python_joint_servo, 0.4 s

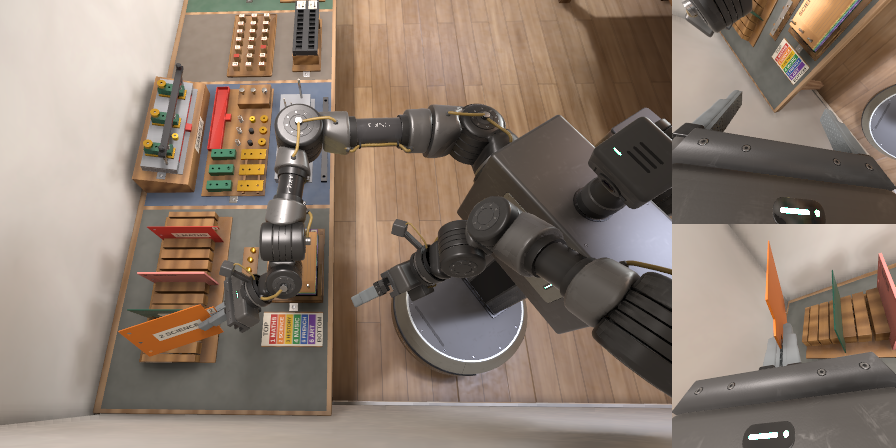R joints 97 34 -98 94 -45 -55 -21, 766 -246 222, 93 -11 -36, -25 -90 -36, 1. L joints 147 -12 -106 117 -55 2 128, 432 -96 285, 59 -19 -78, -79 1 -61, 110. Torso joints 675. Base. Camera 575 22 1063, -18 -34 -92, -85 53 -3
right.servo_j([1.687, 0.594, -1.712, 1.641, -0.784, -0.963, -0.368])
right.gripper.move(0.001)
left.servo_j([2.568, -0.208, -1.846, 2.038, -0.960, 0.033, 2.237])
left.gripper.move(0.110)
torso.move(0.675)
base.move(0.000, 0.000, 0.000)

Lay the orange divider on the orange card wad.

right.servo_j([1.630, 0.949, -1.711, 1.892, -0.335, -0.596, -0.553])
right.gripper.move(0.000)
